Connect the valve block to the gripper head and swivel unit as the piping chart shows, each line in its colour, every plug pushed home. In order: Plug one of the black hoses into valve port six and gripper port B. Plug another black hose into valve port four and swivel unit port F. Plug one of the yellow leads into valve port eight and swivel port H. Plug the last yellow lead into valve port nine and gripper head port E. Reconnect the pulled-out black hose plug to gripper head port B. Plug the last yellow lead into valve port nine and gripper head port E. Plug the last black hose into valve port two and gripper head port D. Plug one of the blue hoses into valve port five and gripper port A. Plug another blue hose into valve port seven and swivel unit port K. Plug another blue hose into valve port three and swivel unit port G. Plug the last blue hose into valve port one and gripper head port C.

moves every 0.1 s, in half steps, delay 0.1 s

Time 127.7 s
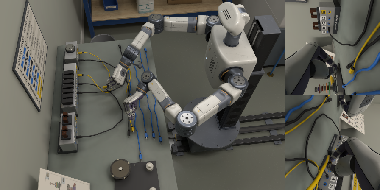C556 R448808476423563490512500401000t515537624i516557626m506544567r490542559l479540554e515787578 L480813429505562422596517520000t513458624i517449626m506456565r490458558l479459553e545781401

Lt503496499i501504499m499500500r500501500l501500500
Lm500501502r500501502l501501502
Lt502497498m500501503r500501503l501501503
Li501504499m500501504r500501503l500501503
hold
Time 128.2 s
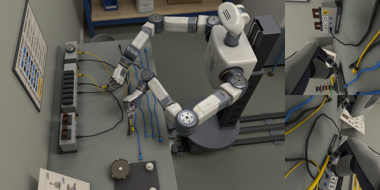C556 R448809476423563490513500401000t515537624i516557626m506544567r490542559l479540554e515787578 L479811429505562422596517520000t513458624i518448626m506456566r490458559l479460553e545780402

Li500504499
L500506498499500496500t502497499i500503499r500500501
L501518494497498486500t501502500i499498500m500500503r500500502l501500502
L501530487496498476500t501508500i499491500m500500505r500502503l500500502
L502538483497498468500t501510500i499489500m500500505r500502503
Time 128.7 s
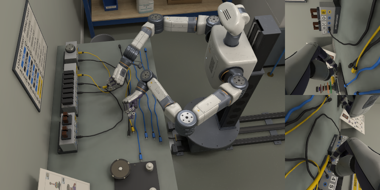C556 R448808476423563490512500401000t515537624i516557626m506544567r490542559l479540554e515787578 L480812428508561421597514520000t513460624i517448626m506457569r490459561l478460555e544780402

Rt500507498 L502542483497498468500t501507500i499491500r500501503l500500502
L501546485495498472500i499496500
L502546489495498481500
L501542496i499500500r500499501l501500501
L500534500
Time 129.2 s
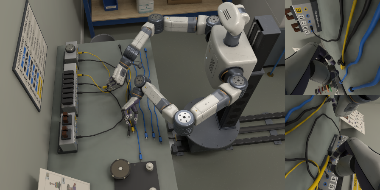C556 R448809476423563490512500401000t514537624i516557626m506544567r490542559l479540554e515787578 L481823425524554419597490522006t515468624i516438626m506457574r490461565l478460558e543784404

L498524500t500499500
L496514499500500502500l500501501
L491510498499500506500e500498500
L489510496498502511500
L489510496497502515500t500500501i500498501
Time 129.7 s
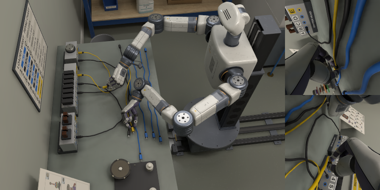C556 R448808476423563490513500401000t514537624i516557626m506544567r490542559l479540554e515787578 L480828424523554419597492523004t515468624i516440625m506457574r490460566l479461560e542786405

L491512496496500517500
L495514497496500519500t501498500
L499514496498500517500t503496500
Lt506495500
L499512494499500502500t507495500
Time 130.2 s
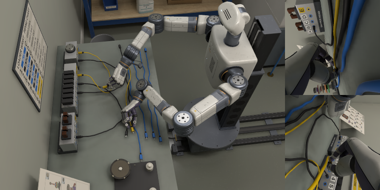C556 R448808476423563490512500401000t514537624i516557626m506544567r490542559l479540554e515787578 L478829425515554417597507522007t510470625i515439626m506457574r490460566l479461560e543788404

Lt509495500i500499500
hold
Lt510500499i499493499
L501510494t512506499i500487499
L503508495t513507499i500487499
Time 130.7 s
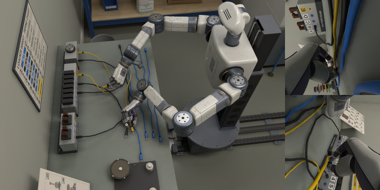C556 R448808476423563490512500401000t514537624i516557626m506544567r490542559l479540554e515787578 L478829425514554417597509522007t510469625i515438625m506457574r490460566l479461560e543788404

Rt502506499 L508506498t513508500i500490500
L508506500t513509501
L509508502t513510501
L509508504t513512502i500504501
Lt513513502i500505500
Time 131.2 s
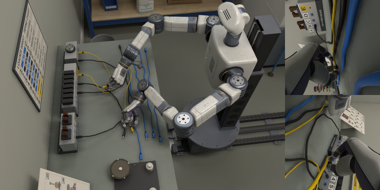C556 R448808476423563490513500401000t514537625i516557626m506544567r490542559l479540554e515787578 L479828424514554417597509522014t513470622i515424625m506457574r490460566l479461560e543788403

Lt513515503i500505500
Lt514516503
Lt514517503
Lt514517502
Lt514517502
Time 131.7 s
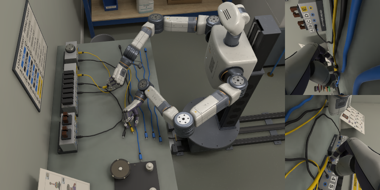C556 R448808476423563490512500401000t514537625i516557626m506544567r490542559l479540554e515787578 L480828424514554417597509522014t514472623i515429625m506457574r490460566l479461560e543788403

Lt514518502
L504506499t514519502
L504498499t514519502
L506492499t514518501
L504490499
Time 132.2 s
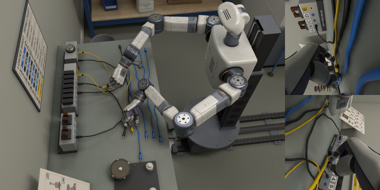C556 R448809476423563490513500401000t514537625i516557626m506544567r490542559l479540554e515787578 L480827425514554417597509522020t517478624i515429625m506457574r490460566l479461560e543787403

L504492499t508511500
Lt504506500
Lt501502500
Lt499499501
Lt497496501
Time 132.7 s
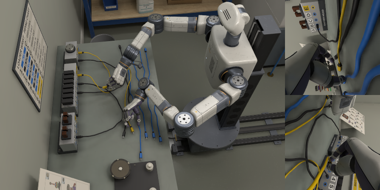C556 R448808476423563490513500401000t514537625i516557626m506544567r490542559l479540554e515787578 L480825424514554417597509522030t524488625i515429625m506457574r490460566l479461560e544786403

L500502500t493490499i500510500
L498502499t493488499
Lt495484499i500505500
L498500499t498496499i500502499
L498502500t499494498i501507498m500500499r500500498l500499499
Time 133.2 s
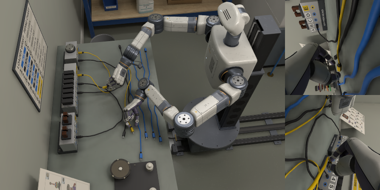C556 R448808476423563490513500401000t514537625i516557626m506544567r490542559l479540554e515787578 L480825424514554417597509522010t516473625i515437625m506457574r490460566l479461560e544786403

L498506500t499499499i500501500m500500501r500499500l501500500
L500510500t500494499i500502500m500500499r500500499l500500499
L500514500t501492499i501505499m500500497r500500497l500500497
L500516500t501490498i501508497r500500497l501500497
L500520500t499503501i499498501m500500502r500500502l500500501
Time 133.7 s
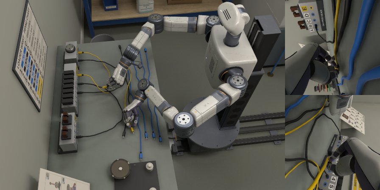C556 R448808476423563490513500401000t514537625i516557626m506544567r490542559l479540554e515787578 L480828424514554417597509522001t516465623i516443624m506457572r490460563l478461557e544787403

L500518500t500502500i500499500m500500502r500500502l500500502
Lt500501500i500502500m500500499r500499499l500499499
Rt502507498 L501506498t503497500i501505499m500500497r500500497
Lt503495499i501506498m500500497r500500497e501496498
Lt502494499i501508498m500500497r500500497l501499498
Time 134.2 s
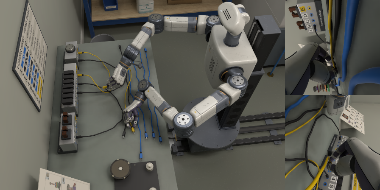C556 R448808476423563490512500401000t514537625i516557626m506544567r490542559l479540554e515787578 L480829425514554417597509522000t513464623i516443625m506457571r490459563l479460556e543789404

Lt502496499i501506498m500500497l501499498
Lt502498500i501504499m500500497r500500497l500500498
Lt502495499i501507498m500500497l500500498
Lt502494498i501508497m500500497r500499497l500500498
Lt503493498i502509497m500500497l500499498
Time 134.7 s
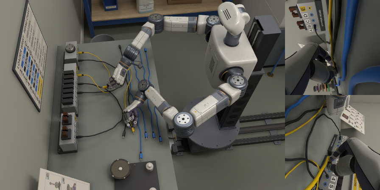C556 R448808476423563490513500401000t514537625i516557626m506544567r490542559l479540554e515787578 L480829424514554417597509522000t513464623i516444625m506456566r490459559l479459553e543788404

Ll500499498
Lm500499498r499499499
Lt502493498i501509497
hold
L500506500
L500502498
L500496498
L500488500
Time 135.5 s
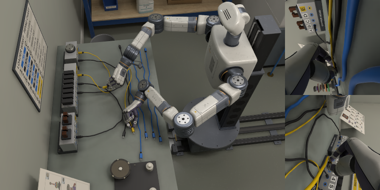C556 R448808476423563490512500401000t514537625i516557626m506544567r490542559l479540554e515787578 L480829424514554417597509522000t514463623i516444625m507455563r490458557l478458551e543788404

L500478502t502494499i501507498r500499499
L499470504t501497499i500503499
L499462506t501498500i500502500m500500501r500500501l501500501
L500456508m500500502r500501502l501501502
L498452511t500497499m500500503r500501502
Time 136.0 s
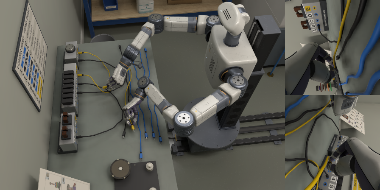C556 R448808476423563490512500401000t514537625i516557626m506544567r490542559l479540554e515787578 L480822425514554417597509522000t514465624i516444625m507455563r490458557l479458552e543785403

Re500500502 L499452513t500496499i501504499r500500502e495470505
L498458511r500500501l500500501e496468507
L500466508e497476505
L499478504e499486502
Lt500496499m500501501e500492500
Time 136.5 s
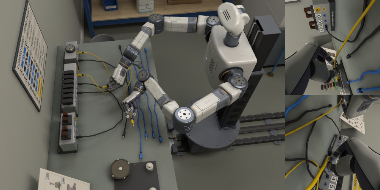C556 R448808476423563490512500401000t514537625i516557626m506544567r490542559l479540554e515787578 L479812428514554417597509522000t514464624i517444625m507455566r490458559l478459554e542779405

hold
hold
hold
R497498503 L494498501500506500500
R491498506 L484498504501512498500
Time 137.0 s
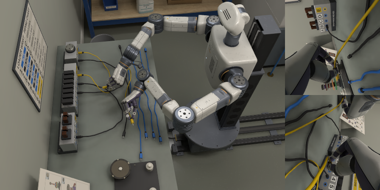C556 R448809476423563490513500401000t514537625i516557626m506544567r490542559l479540554e515786578 L479811428514554417597509522000t514464624i517444625m507456567r490458559l478459554e542778405

R484498510502500500500 L473496506501522496500
R478498513 L461494509501530496500
R473496517502500501500 L457492508501534496500
R471496517504500501500 L454492507501536494500t501495499i501505498
R472496519 L452490505501538494500t501493498i501507498m500499499r500500499e516484482
